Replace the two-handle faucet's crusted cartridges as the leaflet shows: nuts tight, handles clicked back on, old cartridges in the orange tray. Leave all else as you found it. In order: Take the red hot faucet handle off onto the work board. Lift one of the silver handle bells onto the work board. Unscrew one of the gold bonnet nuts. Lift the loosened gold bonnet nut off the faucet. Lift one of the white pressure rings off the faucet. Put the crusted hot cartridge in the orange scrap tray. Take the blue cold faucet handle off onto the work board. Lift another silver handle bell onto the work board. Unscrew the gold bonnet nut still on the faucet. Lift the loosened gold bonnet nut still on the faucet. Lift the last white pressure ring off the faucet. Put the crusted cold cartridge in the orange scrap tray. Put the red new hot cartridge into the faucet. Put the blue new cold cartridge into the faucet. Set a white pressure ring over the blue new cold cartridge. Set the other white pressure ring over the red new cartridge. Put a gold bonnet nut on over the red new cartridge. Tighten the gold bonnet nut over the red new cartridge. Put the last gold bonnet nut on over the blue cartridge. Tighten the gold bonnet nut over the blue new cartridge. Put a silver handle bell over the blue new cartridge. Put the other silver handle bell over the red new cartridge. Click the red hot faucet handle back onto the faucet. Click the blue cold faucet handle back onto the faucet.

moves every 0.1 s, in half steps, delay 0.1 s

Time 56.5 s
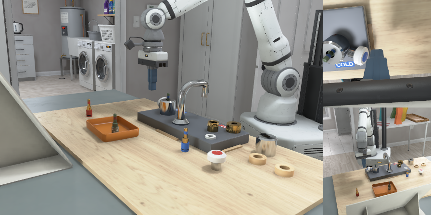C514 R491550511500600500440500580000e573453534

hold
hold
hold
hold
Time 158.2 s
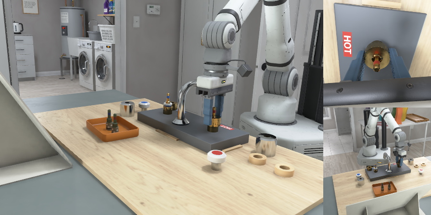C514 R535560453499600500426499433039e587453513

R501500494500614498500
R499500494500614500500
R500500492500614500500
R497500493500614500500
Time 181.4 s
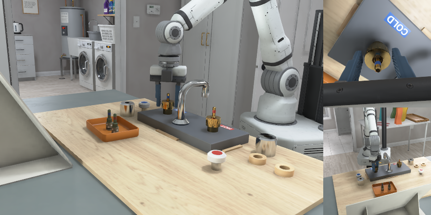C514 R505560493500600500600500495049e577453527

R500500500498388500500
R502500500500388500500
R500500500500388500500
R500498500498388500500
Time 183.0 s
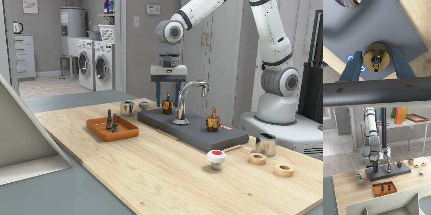C514 R505559493500600500401500486049e577453528

R500500500500388500500
R500500500498388500500
R500498500498388500500
R500498502498388500500
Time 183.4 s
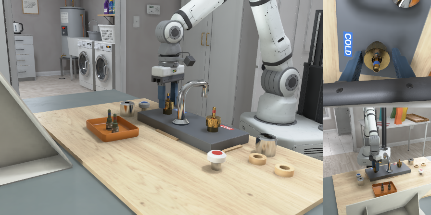C514 R505560493500600500436500424049e577453528

R500500500498388501500
R500500500498396501500
R500500500500434500500
R500500500500476500500
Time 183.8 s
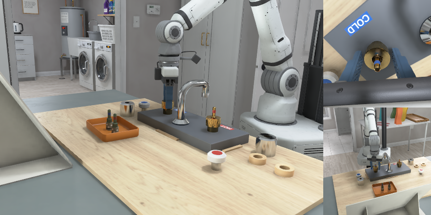C514 R505559493500600500517500401049e577453528

hold
R502498500500500500460
R500498500500500500460
R500500500500500500460
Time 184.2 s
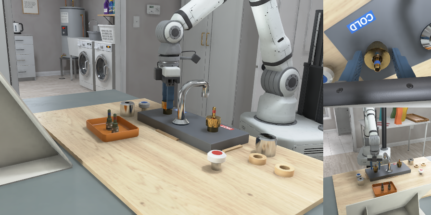C514 R505559493500600500522500402049e577453528

hold
R500500500500500500461
hold
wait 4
R500500502500546500500
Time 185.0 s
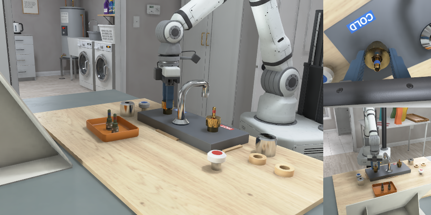C514 R505559493500600500522500402039e577453528

R500500502502594500500
R500500500502612500500
R500500500502612500500
R500500500502612499500
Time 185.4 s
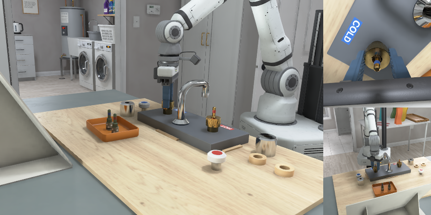C514 R505559493500600499468499405039e577453528

R500500500502612499500
R500500500502612499500
R500500500502612499500
R500500500502612499500
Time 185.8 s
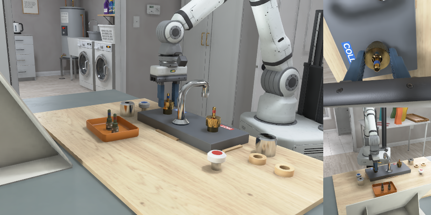C514 R505560493499600499409499459039e577452528

R500500500502612499500
R498500500502612499500
R498500500500612498500
R498500500500612498500
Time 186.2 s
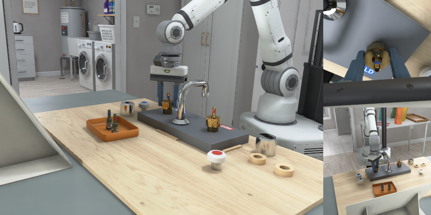C514 R505560493499600500405499530039e577452528

R498500500500614498500
R498500500500614498500
R498500500500612500500
R498500500500612500500
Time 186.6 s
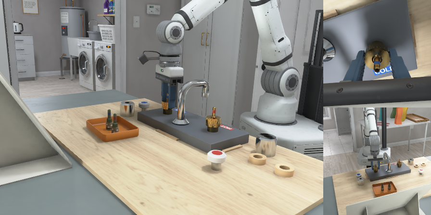C514 R505560493500600500468500595039e577453528

R498500501500612500500
R498500501500612500500
R498500501502612500500
R498500501502614500500
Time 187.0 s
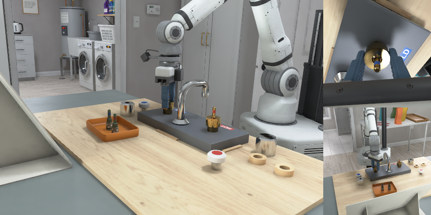C514 R505560493500600500548500587039e577453528

R498500501502614500500
R498500501502612499500
R498500501502612499500
R500500502502612499500
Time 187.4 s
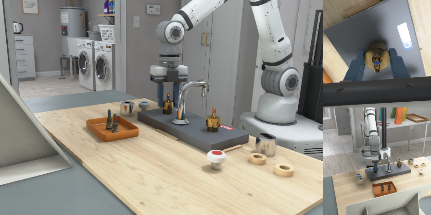C514 R505560493499600499597501523039e577453528

R500500502502612499500
R500500502502612499500
R500500502500606498510
R500500502500566498500
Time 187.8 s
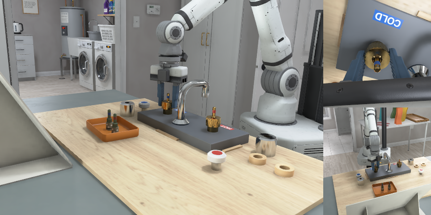C514 R505560493499600500582500443039e577453528

R500500502500524498500
hold
R502500500500492500500
R502500500500454500500
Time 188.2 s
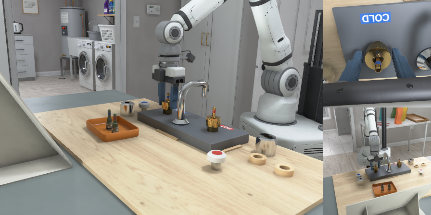C514 R505560493500600500562500422049e577453528

R500498500500412500500
R500498500498392500500
R500500500498388500500
R500500500500388500500
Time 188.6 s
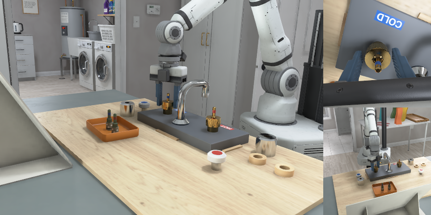C514 R505560493500600500593500464049e577453528

R500500500500388500500
R500500500498388500500
R500500500498388500500
R500500500500388500500
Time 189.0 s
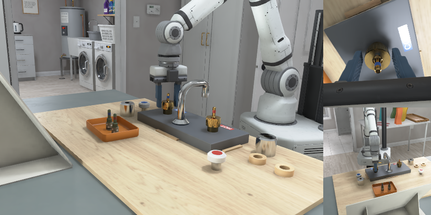C514 R505560493500600500589500545049e577453528

R500500500500388500500
R500500500498388500500
R500498500498388500500
R502498500500388500500
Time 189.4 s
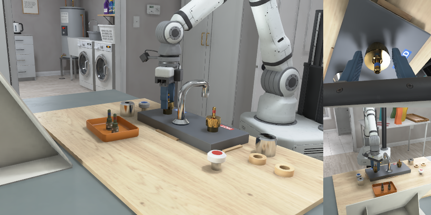C514 R505560493500600500527500596049e577453528

R500500500500388500500
R500500500498388500500
R500500500498388500500
R502500500500386500500
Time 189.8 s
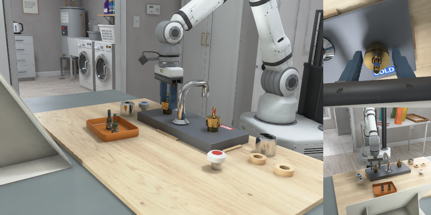C514 R505560493500600500447500585049e577453528

R500500500500386500500
R500500500498388500500
R500498500498388500500
R500498500500388502500
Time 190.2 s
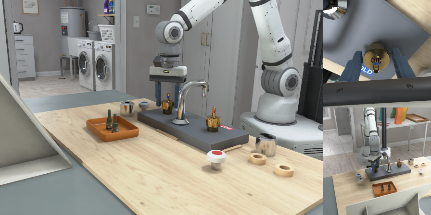C514 R505560493500600500401500517049e577453528

R500500500500388502500
R502500500498388500500
R500500500498388500500
R500500500500388500500
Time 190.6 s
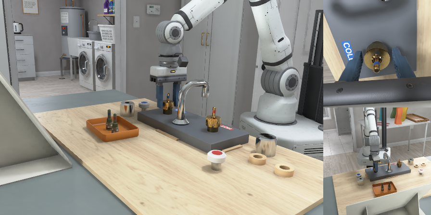C514 R505560493500600500421500439049e577453528

R500500500500388500500
R500500500498388500500
R500500500498396500500
R500498500500434500500
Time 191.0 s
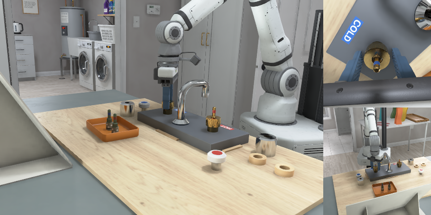C514 R505560493500600500492500400049e577453527

R500498500500476500500
hold
R500500500500500500460
R500500500500500500460
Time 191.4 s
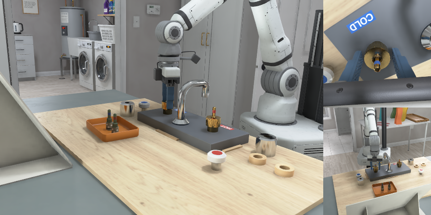C514 R505560493500600500522500402049e577453527

R500500500500500500460
R500500502500500500460
R500500500500500500490
R500500500500500500490
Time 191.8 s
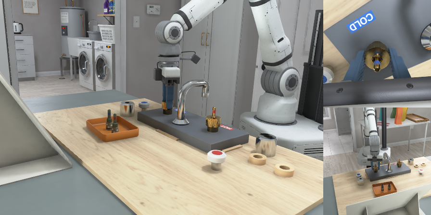C514 R505560493500600500522500402039e577453527

R500500500500500500490
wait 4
R500500500500546500500
R500500500500594500500
R500500500502612500500
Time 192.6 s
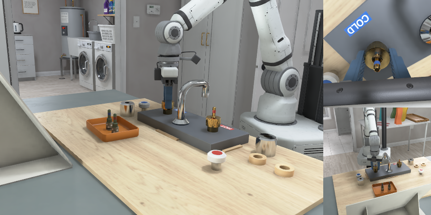C514 R505560493500600500499500400039e577453527

R500500500502612500500
R500500500502612500500
R500500500502612500500
R500500500502612499500
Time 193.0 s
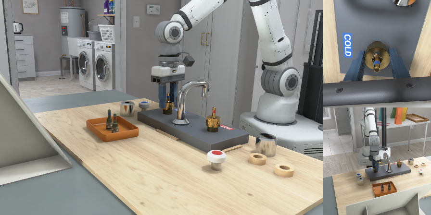C514 R505560493500600499425499433039e577453528

R500500500502612499500
R500500500502612499500
R500500500502612499500
R498500500502612499500
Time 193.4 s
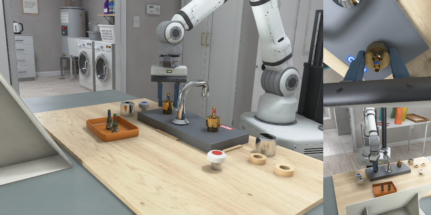C514 R505560493499600499401499510039e577452528

R498500500500612498500
R498500500500614498500
R498500500500614498500
R498500500500612498500
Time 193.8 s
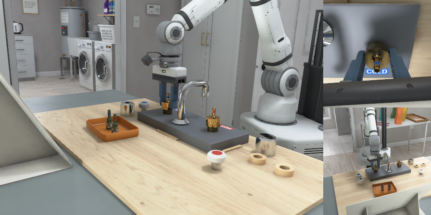C514 R505560493500600500441500581039e577453528

R498500500500612500500
R496500499500612500500
R496500501500612500500
R498500501502612500500
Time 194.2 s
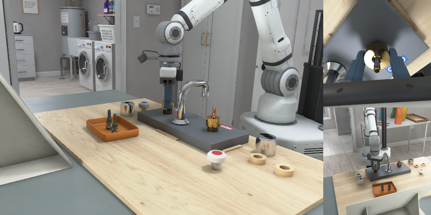C514 R505560493500600500519500598039e577453528

R498500501502614500500
R498500501502614500500
R498500501502612499500
R497500503502612499500
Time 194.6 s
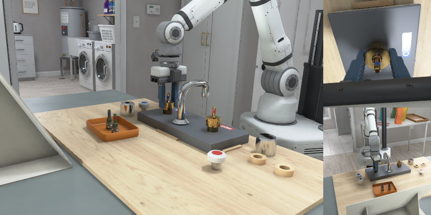C514 R505560493500600499586501551039e577453528

R497500503502612499500
R499500504502612499500
R499500504502612499500
R500500502502612499500
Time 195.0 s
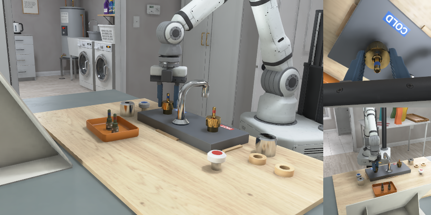C514 R505560493499600499596501471039e577453528

R500500502502606499510
R500500502502568499500
hold
hold
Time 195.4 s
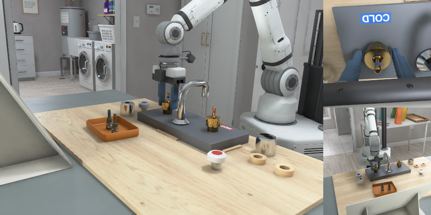C514 R505560493500600500562500422049e577453528

R502500500500492500500
R500500500498454500500
R500498500498412500500
R500498500500392500500
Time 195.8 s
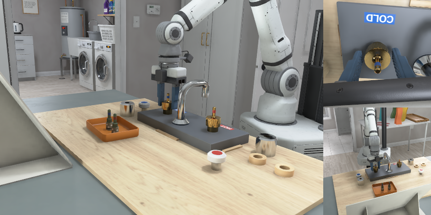C514 R505560493500600500578500438049e577453528

R500500500500388500500
R500500500498388500500
R500500500498388500500
R502500500500388500500
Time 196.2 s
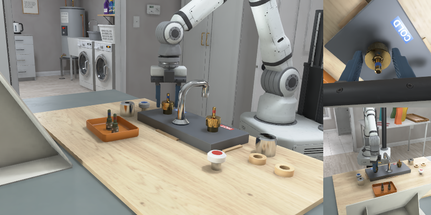C514 R505560493500600500599500515049e577453528

R500500500500388500500
R500500500498388500500
R500498500498388500500
R500498500500388500500
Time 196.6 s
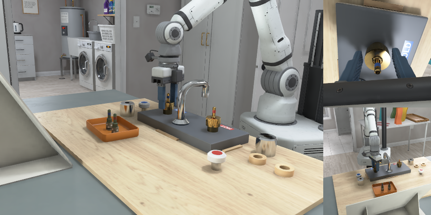C514 R505560493500600500555500583049e577453528

R500500500500386500500
R500500500498386500500
R500500500498388500500
R500500500500388500500
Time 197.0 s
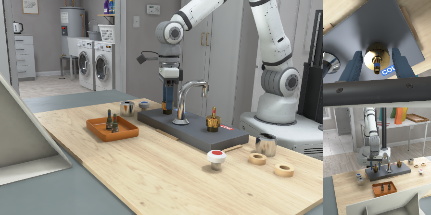C514 R505560493500600500475500597049e577453528

R500500500500388500500
R500500500498388500500
R501500502498388500500
R501500502500388502500
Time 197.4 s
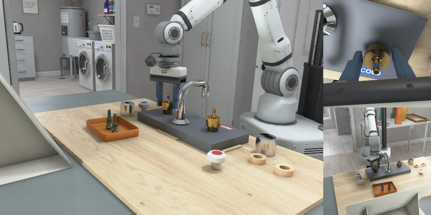C514 R505560493500600500411501547049e576453527

R500498500500388502500
R500498498500388500500
R500500500498388500500
R500500500498388500500
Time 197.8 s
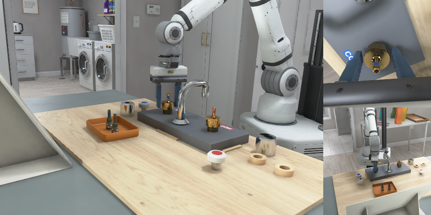C514 R505560493500600500406500466049e577453527

R500500500500388500500
R500500500500388500500
R500500500498388500500
R500498500498388500500
